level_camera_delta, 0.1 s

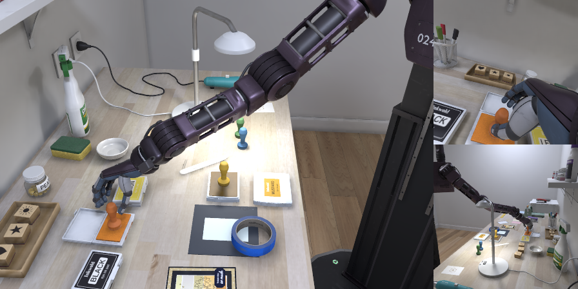R -228 596 633, -22 90 -37, -94 -10 32, 40, tips 12 13 105, 18 65 105, 3 66 105, -11 66 103, -23 67 92. Camera 672, 0 57 82, 100 0 0

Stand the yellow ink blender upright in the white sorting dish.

R512464508499500500501t500500500i500500500m500501500r500500500l500499500
